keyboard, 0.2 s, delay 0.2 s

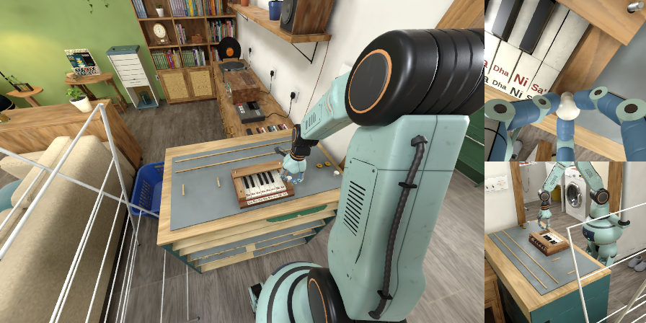R 212 599 427, 0 100 1, 97 -1 26, 15, tips 0 -13 145, 15 9 145, -13 8 144. Base. Head -14 49. Camera 687, 0 75 66, 100 0 0

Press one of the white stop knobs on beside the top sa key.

> r4 z13 thumb 0 -7 7 index 8 5 11 middle -8 5 10
